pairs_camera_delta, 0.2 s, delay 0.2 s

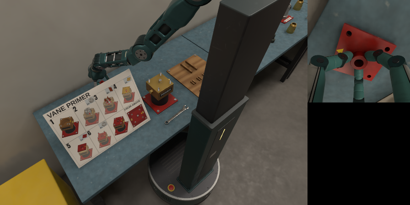R -310 -94 1266, 2 62 78, 76 50 -42, 25, tips 0 -21 152, 18 11 152, -18 10 152. Base. Camera 950, -2 -62 -78

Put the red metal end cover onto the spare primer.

position x=+8 y=-19 z=-14 rotation rx=+0.4 ry=+1.7 rz=+2.5 grip=-15 thumb thumb_x=+0 thumb_y=+17 thumb_z=-8 index index_x=-20 index_y=-12 index_z=-11 middle middle_x=+19 middle_y=-11 middle_z=-11 | base forward=+0 left=+0 turn_left=+0.0
